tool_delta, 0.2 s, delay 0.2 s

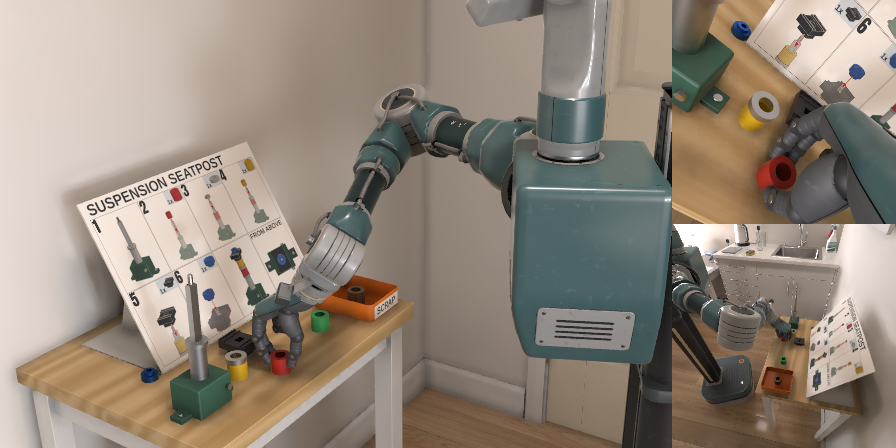R -111 683 1196, 0 100 1, -83 0 56, 25, tips 15 25 124, 24 64 126, 6 65 125, -10 40 63, -21 39 57. Base. Camera 1469, -1 36 93, 100 3 0

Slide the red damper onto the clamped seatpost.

R500501422500500500485t502513497i499493498m500495498r500500495l500500497
